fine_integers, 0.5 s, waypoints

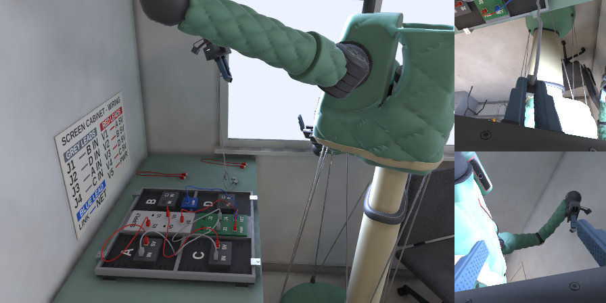R 245 -188 1178, 20 47 86, 98 -15 -14, 110. L 498 175 1413, -43 1 -90, -4 -100 0, 11. Base. Camera -108 1272 1664, 44 -80 -41, -88 -48 1
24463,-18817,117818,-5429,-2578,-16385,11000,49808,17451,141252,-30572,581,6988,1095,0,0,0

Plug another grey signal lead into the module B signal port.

24416,-18844,117820,-5417,-2576,-16388,11000,49680,17269,141327,-30577,580,6971,0,0,2,3
